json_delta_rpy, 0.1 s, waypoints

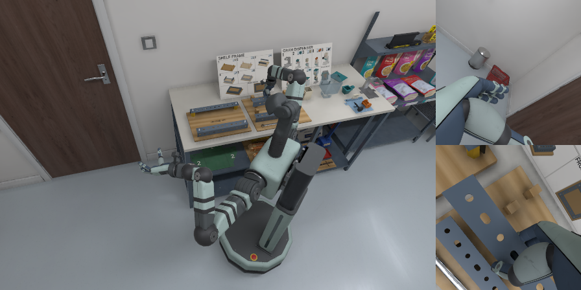R 305 -505 942, -52 40 -75, 60 -45 -66, 5, tips 14 27 104, 18 45 103, 2 46 105, -10 42 102. L 462 395 1182, 93 -38 -5, -34 -88 33, 81, tips 13 10 103, 18 -89 104, 3 -89 105, -11 -90 102. Base. Camera -112 813 2081, 32 -55 -77, -83 -55 4

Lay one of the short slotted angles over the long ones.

{"right": {"position": {"x": 8.5, "y": 11.9, "z": 8.6}, "rotation": {"roll": 0.3, "pitch": 0.3, "yaw": 5.5}, "grip": 0.00, "thumb": {"thumb_x": 1.2, "thumb_y": 28.0, "thumb_z": -13.0}, "index": {"index_x": -0.4, "index_y": -7.5, "index_z": -2.5}, "middle": {"middle_x": 1.5, "middle_y": -10.0, "middle_z": -4.8}, "ring": {"ring_x": 0.5, "ring_y": -3.3, "ring_z": -1.5}}, "left": {"position": {"x": 0.4, "y": 0.5, "z": -0.8}, "rotation": {"roll": -0.1, "pitch": 0.1, "yaw": -0.7}}, "base": {"forward": 0.2, "left": -0.3, "turn_left": 0.0}}
